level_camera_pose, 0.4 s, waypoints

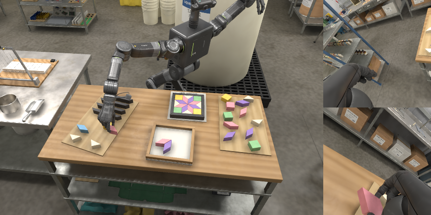R -281 995 898, 0 100 0, -25 0 -97, 17, tips 15 24 124, 15 69 125, 7 44 63, -10 42 56, -22 41 51. L 585 649 1615, 0 100 0, -67 0 74, 96, tips 15 12 123, 21 -106 124, 4 -106 125, -13 -107 122, -28 -104 102. Base. Camera 1100, -1 69 73, 100 1 0
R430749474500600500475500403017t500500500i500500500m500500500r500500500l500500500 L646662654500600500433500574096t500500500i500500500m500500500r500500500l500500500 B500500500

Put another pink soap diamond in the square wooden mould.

R456749467500600500455500411002t501513497i502488497m500501499r500502499l501500500
